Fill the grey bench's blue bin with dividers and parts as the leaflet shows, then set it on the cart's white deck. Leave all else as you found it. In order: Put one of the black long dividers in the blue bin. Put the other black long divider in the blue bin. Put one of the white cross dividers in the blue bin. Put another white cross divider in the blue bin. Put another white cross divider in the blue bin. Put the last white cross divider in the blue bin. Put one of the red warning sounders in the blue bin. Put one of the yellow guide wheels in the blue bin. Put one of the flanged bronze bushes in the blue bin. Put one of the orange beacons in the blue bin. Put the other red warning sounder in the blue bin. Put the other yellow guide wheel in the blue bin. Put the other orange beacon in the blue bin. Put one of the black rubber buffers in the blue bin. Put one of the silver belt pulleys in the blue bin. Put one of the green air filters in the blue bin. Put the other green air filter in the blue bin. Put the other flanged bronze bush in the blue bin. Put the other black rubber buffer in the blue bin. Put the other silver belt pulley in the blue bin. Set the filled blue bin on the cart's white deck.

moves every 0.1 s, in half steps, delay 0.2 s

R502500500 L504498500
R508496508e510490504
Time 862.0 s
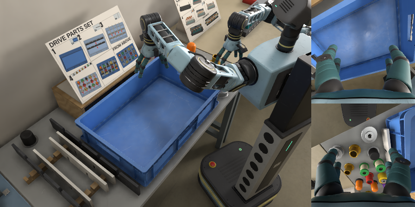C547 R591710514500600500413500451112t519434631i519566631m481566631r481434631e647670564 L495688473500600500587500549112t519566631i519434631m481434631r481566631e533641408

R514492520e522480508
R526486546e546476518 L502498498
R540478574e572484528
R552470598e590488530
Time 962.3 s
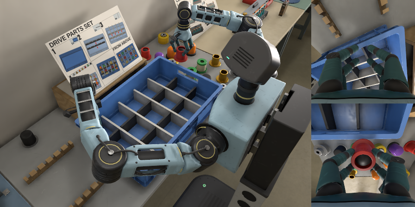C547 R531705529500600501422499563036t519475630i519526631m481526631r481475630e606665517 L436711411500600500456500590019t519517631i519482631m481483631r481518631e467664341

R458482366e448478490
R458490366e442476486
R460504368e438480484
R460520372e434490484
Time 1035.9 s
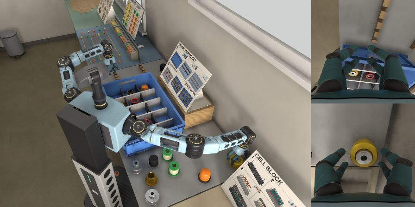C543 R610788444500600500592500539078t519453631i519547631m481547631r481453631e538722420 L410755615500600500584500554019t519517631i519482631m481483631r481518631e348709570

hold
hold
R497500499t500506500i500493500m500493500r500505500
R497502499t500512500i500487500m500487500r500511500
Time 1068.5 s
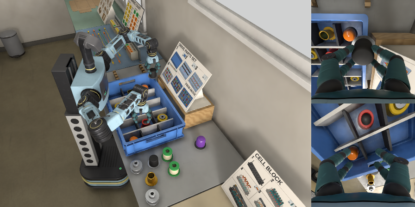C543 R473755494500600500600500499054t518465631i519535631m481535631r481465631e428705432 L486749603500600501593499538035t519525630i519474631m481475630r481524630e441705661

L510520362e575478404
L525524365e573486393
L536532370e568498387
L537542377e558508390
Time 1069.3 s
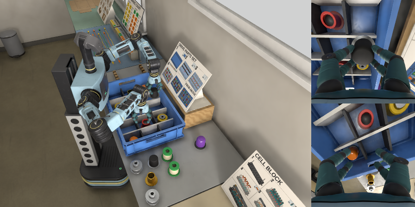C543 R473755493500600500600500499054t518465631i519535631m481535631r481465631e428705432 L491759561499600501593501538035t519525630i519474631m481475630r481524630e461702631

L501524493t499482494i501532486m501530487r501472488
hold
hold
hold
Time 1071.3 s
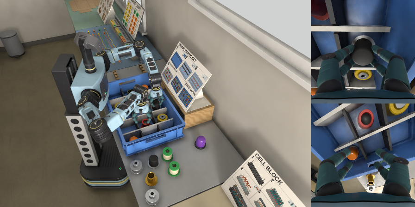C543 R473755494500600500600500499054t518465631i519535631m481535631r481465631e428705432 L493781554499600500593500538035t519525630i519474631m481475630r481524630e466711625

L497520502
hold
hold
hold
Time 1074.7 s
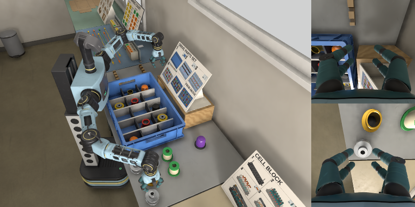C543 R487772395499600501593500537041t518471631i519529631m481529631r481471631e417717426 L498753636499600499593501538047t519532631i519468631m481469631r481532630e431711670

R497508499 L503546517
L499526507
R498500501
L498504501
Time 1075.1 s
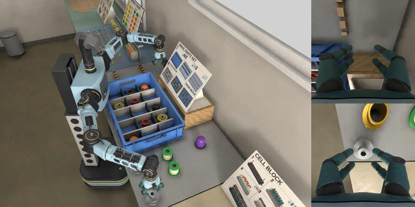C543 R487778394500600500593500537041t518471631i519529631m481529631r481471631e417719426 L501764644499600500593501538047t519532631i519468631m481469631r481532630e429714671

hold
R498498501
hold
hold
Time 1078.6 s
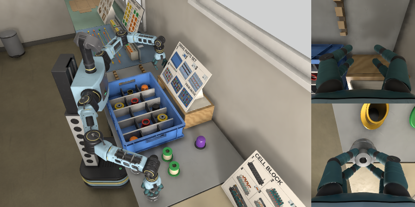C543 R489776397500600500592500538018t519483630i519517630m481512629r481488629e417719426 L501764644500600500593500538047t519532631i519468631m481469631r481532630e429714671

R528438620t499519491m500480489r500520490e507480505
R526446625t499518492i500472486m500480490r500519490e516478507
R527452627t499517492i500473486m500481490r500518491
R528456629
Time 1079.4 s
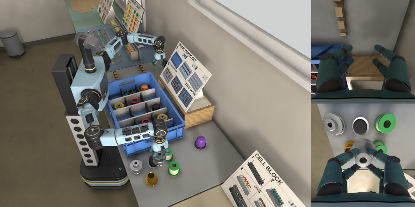C543 R499758438500600499592500538017t519484630i519517630m481512629r481488629e424712429 L501765645500600500593500538047t519532631i519468631m481469631r481532630e429714671

R528458629 L497498502
R528460629r501517492
R529462630
R527468631e563468559
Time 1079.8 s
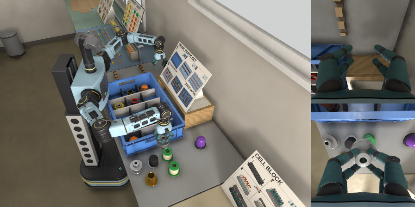C543 R504752458500600499592501538017t519484630i519517630m481512629r481489629e431707433 L501765645500600500593500538047t519532631i519468631m481469631r481532630e429715671

R527474631e565470567
R527486631e563476572
R526502630e562486575
R526536616e556502567
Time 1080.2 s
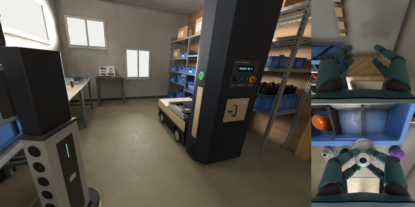C518 R224550475501600501405501470017t519484630i519517630m481512629r481488629e293504507 L220568314500600500405500470047t519532631i519468631m481469631r481532630e289518282

R473564405e449516450
R484584441e463528470
R495584472e481530489
R500568493i501473486m501483491r501517492
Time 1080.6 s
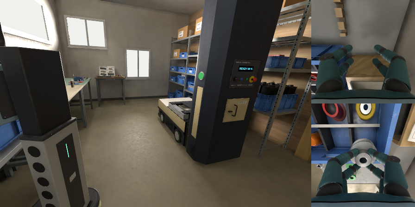C518 R219558459501600501405501470017t519484630i519517630m481512629r481488629e285504499 L220568313500600500405500470047t519532631i519468631m481469631r481532630e290518282

R503546501
R503522501
R503508501
hold
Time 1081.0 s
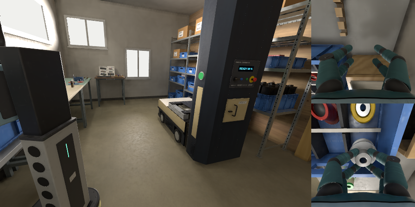C518 R218569457501600500405501470017t519484630i519517630m481512629r481488629e283509498 L220568314500600500405500470047t519532631i519468631m481469631r481532630e290518282

R503498501
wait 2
Ri501473486m501483492r501517492
Ri501473486m501483492r501517492
R504496502i501473486m501483492r501517492
Ri501473486m501483492r501517492
Ri501473486m501483492r501516492
Ri501473486m501483492r501516492
Ri501473486m501483492r501516492
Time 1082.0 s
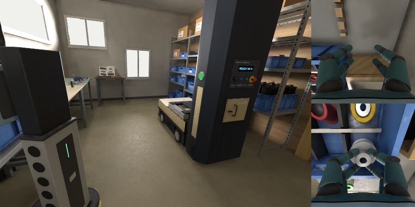C518 R218570457500600500405500470017t519484630i519517630m481512629r481488629e283509498 L220568314500600500405500470047t519532631i519468631m481469631r481532630e290518282

Ri501473486m501483492r501516492
R502500503i501473486m501483492r501516492
R502512503i501473486m501483492r501516492
R503530505i501473485m502483492r502516492
R503556505i501473485m502483492r502516492
R502574503i502473485m502483492r502516492
R503578501i502473485m502483492r502516492e491530497
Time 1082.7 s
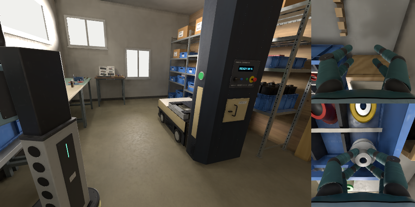C518 R218572457500600500405500470017t519484630i519517630m481512629r481488629e283511499 L220568313500600500405500470047t519532631i519468631m481469631r481532630e290518282

R503570501i502473485m502483492r502517492e493526497
R504552502i502473485m502483492r502517492e492520496
R504536502i502473485m502483492r502517492e495514496
R503518501i502473485m502483492r502517492
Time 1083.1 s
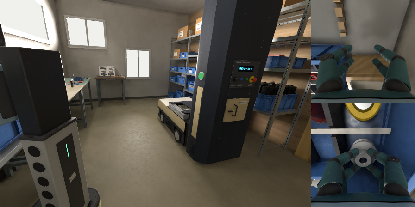C518 R218587458501600500405501470016t519484630i519517630m481512629r481488629e281517499 L220568314500600500405500470047t519532631i519468631m481469631r481532630e290518282

Ri502473485m502483492r502517492
Ri502473485m502483492r502517492
Ri502473485m502483492r502517492
Ri502473485m502483492r502517492
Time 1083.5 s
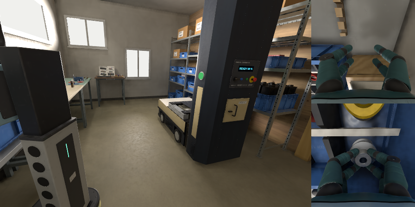C518 R218591458500600500405500470016t519484630i519517630m481512629r481488629e281518498 L220568313500600500405500470047t519532631i519468631m481469631r481532630e290518282

R503498501t499512495i501479490m501487494r501513494
R503496501t500504498i501492497m501495498r501504498
R503494501t500499500i500501500m500501500r500499500
Rt500497500i500503500m500503500r500497500
Rt500496500i500505500m500505500r500496500
Rt499493500i500506500m500511501r500490501
Rt499493500i500507500m500513501r500488501
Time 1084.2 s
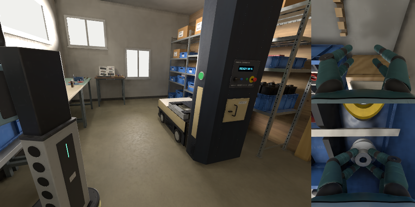C518 R218591458500600500405500470023t519481630i519520631m481514629r481486629e281517498 L220568313500600500405500470047t519532631i519468631m481469631r481532630e290518282

Rt499496501i500503501m500510502r500492502
R501498502t500494501i500506500m500509501r500491501
R503486501t500489501i500511501m500512501r500487501
R503470501i500511500
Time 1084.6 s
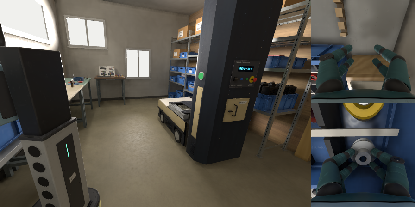C518 R218590458500600500405500470036t518474631i519526631m481526631r481475630e281517498 L220568313500600500405500470047t519532631i519468631m481469631r481532630e290518282

R503440501
R503414505
R502394518
R501390538e518458509
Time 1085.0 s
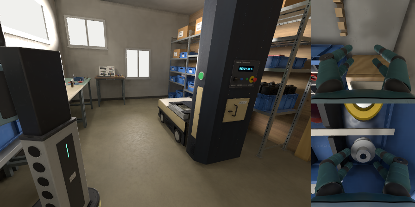C518 R218584458500600500405500470056t518464631i519536631m481536631r481464631e282514499 L220568313500600500405500470047t519532631i519468631m481469631r481532630e290518282

R501402567
R502422593
R503448611
R502468621
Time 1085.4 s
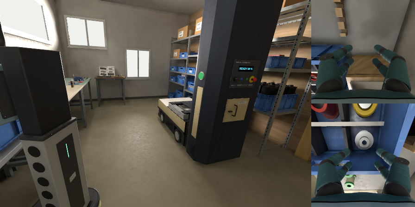C518 R218567463500600500405500470057t518463631i519537631m481537631r481463631e285509501 L220568313500600500405500470047t519532631i519468631m481469631r481532630e290518282

R501484627e528504527
R502496629e528504524
R505504629
R508512630
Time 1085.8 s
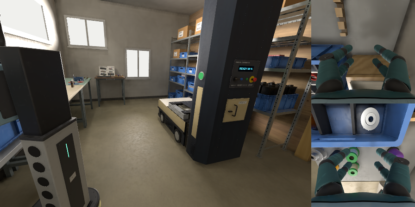C518 R218560483500600499405500470058t518463631i519537631m481537631r481463631e291509507 L220568314500600500405500470047t519532631i519468631m481469631r481532630e290518282

R509522629
R509534624
R508552613
R507568596
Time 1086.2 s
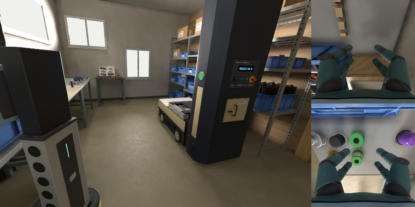C518 R219562506500600499405500470058t518463631i519537631m481537631r481463631e295511511 L220568314500600500405500470047t519532631i519468631m481469631r481532630e290518282

R506576570
R504574545e494524499
R504560524
R504540509
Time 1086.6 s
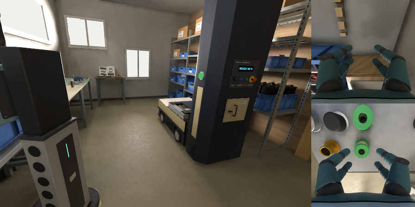C518 R220572524501600499405500470058t518463631i519537631m481537631r481463631e296517513 L220568314500600500405500470047t519532631i519468631m481469631r481532630e290518282

R504522502
hold
hold
hold
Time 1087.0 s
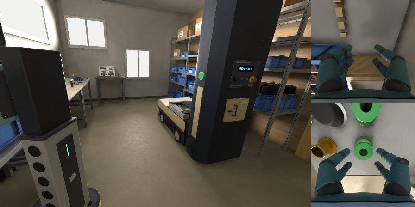C518 R220581527500600500405500470058t518463631i519537631m481537631r481463631e296519513 L220568314500600500405500470047t519532631i519468631m481469631r481532630e290518282

hold
R502498499
hold
R501498497
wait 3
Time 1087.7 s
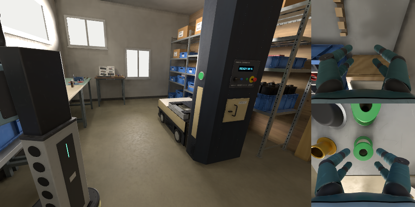C518 R220581527500600500405500470058t518463631i519537631m481537631r481463631e296519513 L220568314500600500405500470047t519532631i519468631m481469631r481532630e289518282

R502510499
R503524498
R503540498
R503550498
R502546499
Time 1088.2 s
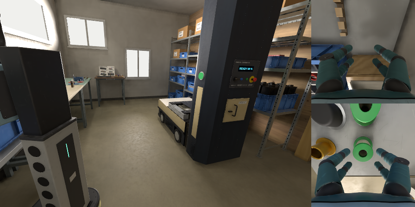C518 R220583526500600500405500470058t518463631i519537631m481537631r481463631e295520513 L220568314500600500405500470047t519532631i519468631m481469631r481532630e289518282

R502534499
hold
hold
hold
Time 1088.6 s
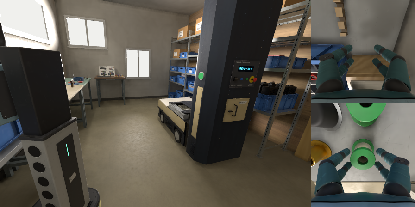C518 R220591526501600500405501470058t518463631i519537631m481537631r481463631e294523513 L220568314500600500405500470047t519532631i519468631m481469631r481532630e289518282

R503502501t500506500i500494500m500494500r500506500
R502504499t500512500i500488500m500488500r500512500
Rt500512500i500488500m500488500r500512500
Rt500504500i500492500m500492500r500508500
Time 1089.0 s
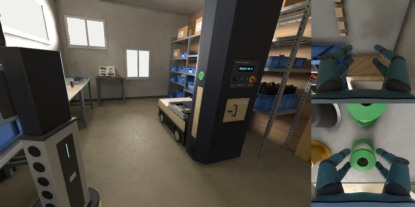C518 R220592526500600500405500470053t518466631i519535631m481535631r481465631e295523513 L220568314500600500405500470047t519532631i519468631m481469631r481532630e290518282

Rt500506498i500490498m500490498r500510498
Rt500515495i500478493m500477492r500522493
Rt500523491i500467486m500466485r500534485
R504496499
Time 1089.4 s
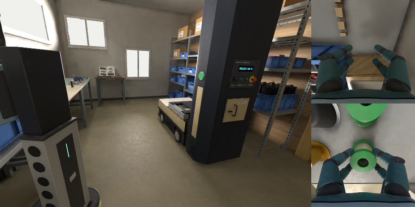C518 R220593526500600500405500470036t519474631i519527631m481527631r481473631e294524513 L220568314500600500405500470047t519532631i519468631m481469631r481532630e289518282

R504484499t500520493r500532486
R503466498r500531487
R503434493
R503406486t499518494m500469487e507462500
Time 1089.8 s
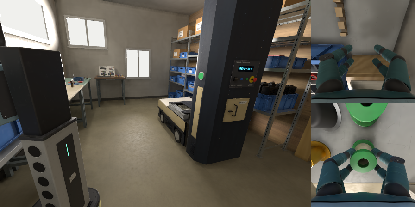C518 R220590526500600500405500470033t520476630i519526630m481525631r481475630e295523513 L220568314500600500405500470047t519532631i519468631m481469631r481532630e290518282

R508388468e508456502
R510382450e512452499
R514390428
R517402411
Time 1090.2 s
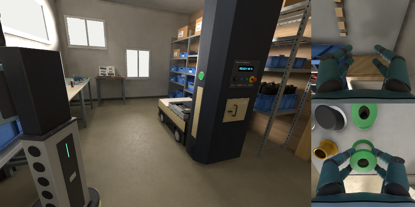C518 R221575523500600500405500470033t520476630i519526630m481525631r481475630e297518514 L220568314500600500405500470047t519532631i519468631m481469631r481532630e290518282

R521420395
R521434385
R523448376e494472487
R524460371e489472483
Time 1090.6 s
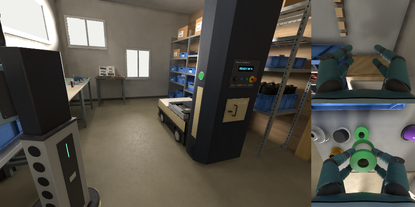C518 R223558504500600501405500470033t520476630i519526630m481525631r481475630e300510514 L220568314500600500405500470047t519532631i519468631m481469631r481532630e289518282

R525470368e481476479
R523478366e476480475
R525486365e470480470
R524492363i501470487m501470487r501530487e467480465
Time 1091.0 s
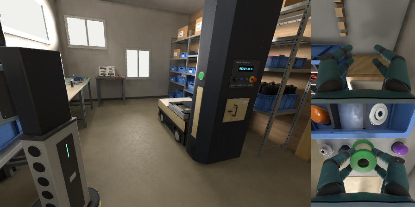C518 R227552484500600501405500470033t520476630i519526630m481525631r481475630e298506512 L220568314500600500405500470047t519532631i519468631m481469631r481532630e289518282

R525498365e460484459
R525502365e459482453
R525504365e457482447
R525508365e454484439
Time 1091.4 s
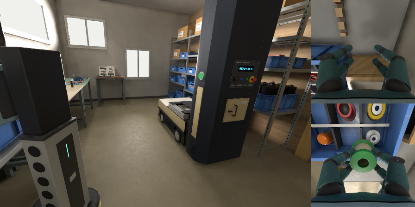C518 R230551461500600501405500470033t520476630i519526630m481525631r481475630e293503506 L220568314500600500405500470047t519532631i519468631m481469631r481532630e289518282

R525512365e453488433
R525516365e453490426
R525518365e454492420
R526522367e456494414
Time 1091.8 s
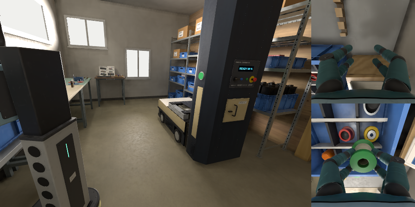C518 R234553434500600501405501470033t520476630i519526630m481525631r481475630e283499493 L220568313500600500405500470047t519532631i519468631m481469631r481532630e289518282

R525526368
R526526370i501470487m501469487r501531487
R526528370
R526528370i501470487m501469487r501531487
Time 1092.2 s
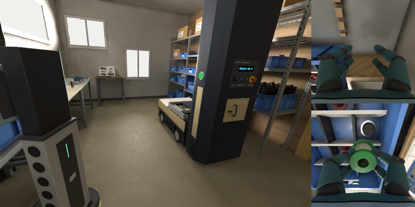C518 R238557414500600501405501470033t520476630i519526630m481525631r481475630e277498482 L220568313500600500405500470047t519532631i519468631m481469631r481532630e289518282

R526530370i501470487m501469487r501531487e480514388
R525532372i501470487m501469487r501531487e489516387
R522536389i501470487m501469487r501531487
R520540412i501470487m501469487r501531487
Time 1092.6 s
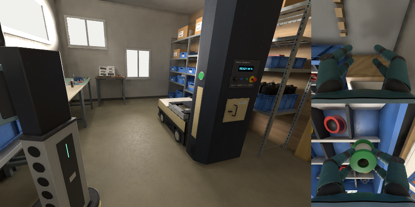C518 R241562391501600501405501470033t520476630i519526630m481525631r481475630e272500463 L220568313500600500405500470047t519532631i519468631m481469631r481532630e289518282

R513538443i501470487m501469487r501531487
R509532470i502470487m502469487r502531487
R505520489i502470487m502469487r502531487
Ri502470487m502469487r502531487
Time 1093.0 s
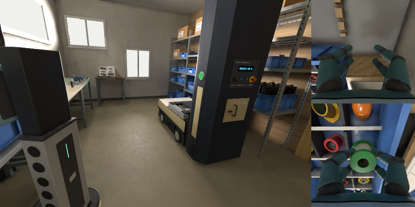C518 R244568376501600501405501470033t520476630i519526630m481525631r481475630e271504448 L220568313500600500405500470047t519532631i519468631m481469631r481532630e289518282

Ri502470487m502469487r502531487
Ri502470487m502469487r502531487
R503498501i502470487m502469487r502531487
Ri502470487m502469487r502531487
Ri502470487m502469487r502531487
Ri502470487m502469487r502531487
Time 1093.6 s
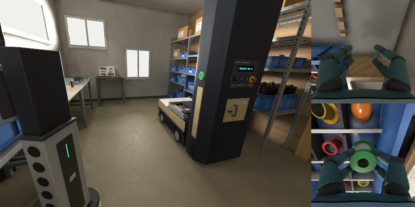C518 R244570376500600500405500470033t520476630i519526630m481525631r481475630e271506447 L220568313500600500405500470047t519532631i519468631m481469631r481532630e289518282

Ri502470487m502469487r502531487
R502500503i502470487m502469487r502531487
Ri502470487m502469487r502531487
R503500505i502470487m502469487r502531487
Rt498517495i502470487m502469487r502531487
Ri502470487m502469487r502531487
Ri502470487m502469487r502531487
Rt499518494i502470487m502470487r502531487
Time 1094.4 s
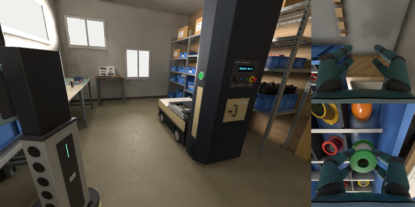C518 R244570376500600500405500470034t519476630i519526630m481525631r481475630e271506447 L220568313500600500405500470047t519532631i519468631m481469631r481532630e289518282

R502506503i502470487m502470487r502531487
R503520505i502470487m502470487r502531487
R503544505i502470487m502469487r502531487
R505568504i502470487m502469487r502531487e494526494
R504580502i502470487m502469487r502531487
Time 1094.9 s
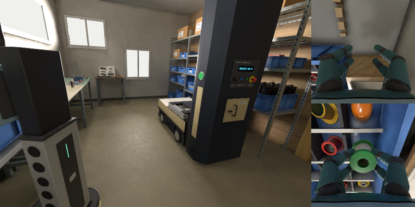C518 R244573376500600500405500470034t519476630i519526630m481525631r481475630e271507447 L220568313500600500405500470047t519532631i519468631m481469631r481532630e289518282

R504578502i502470487m502469487r502531487
R504564502i502470487m502469487r502531487
R502546503i502470487m502469487r502531487
R502528503i502470487m502469487r502531487
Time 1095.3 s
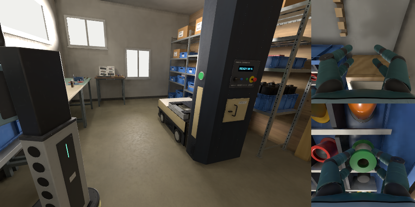C518 R244586376501600500405501470034t519476630i519525630m481525631r481475630e269513446 L220568313500600500405500470047t519532631i519468631m481469631r481532630e289518282

Ri502470487m502469487r502531487
R503504501i502470487m502469487r502531487
Ri502470487m502469487r502531487
Ri502470487m502469487r502531487
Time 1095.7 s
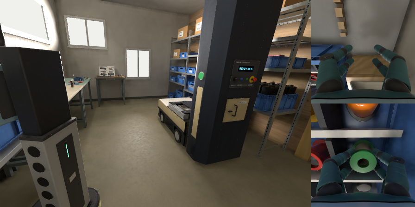C518 R244591376500600500405501470034t519476630i519525630m481525631r481475630e269515446 L220568313500600500405500470047t519532631i519468631m481469631r481532630e289518282

Ri502470487m502469487r502531487
Rt499509498i501484495m501484495r501516495
R502494503t500501500i500501500m500501500r500501500
Rt500498500i500502500m500502500r500498500
Rt500496500i500504500m500504500r500496500
Rt500491500i500507500m500507500r500492500
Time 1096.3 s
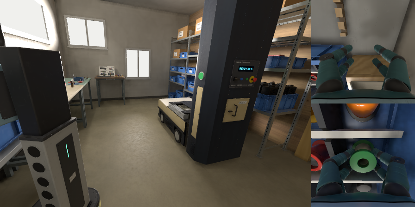C518 R244591376500600500405500470035t519475630i519526630m481526631r481474631e269515446 L220568313500600500405500470047t519532631i519468631m481469631r481532630e289518282

Rt500491500i500508500m500508500r500492500
Ri500505500m500506500r500495500
Rt500498500m500503500
R501492502t500498500i500502500m500503500r500497500
